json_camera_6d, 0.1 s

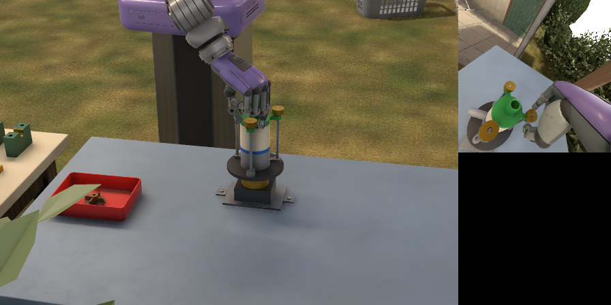R 40 -63 1312, 1 88 47, 89 21 -41, 15, tips 15 24 122, 15 71 123, 6 36 84, -9 31 78, -18 32 69. Base. Camera 1561, -2 -88 -47
{"arm": {"position": [0.040, -0.063, 1.312], "rotation": [0.463, -0.420, 0.781, 0.887, 0.211, -0.412], "gripper": 0.015, "thumb": [0.015, 0.024, 0.122], "index": [0.015, 0.071, 0.123], "middle": [0.006, 0.036, 0.084], "ring": [-0.009, 0.031, 0.078], "little": [-0.018, 0.032, 0.069]}, "base": [0.000, 0.000, 0.000]}

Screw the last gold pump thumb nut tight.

{"arm": {"position": [0.040, -0.063, 1.312], "rotation": [0.027, -0.471, 0.882, 1.000, -0.001, -0.031], "gripper": 0.015, "thumb": [0.015, 0.024, 0.121], "index": [0.015, 0.071, 0.123], "middle": [0.006, 0.036, 0.086], "ring": [-0.009, 0.032, 0.078], "little": [-0.018, 0.032, 0.071]}, "base": [0.000, 0.000, 0.000]}
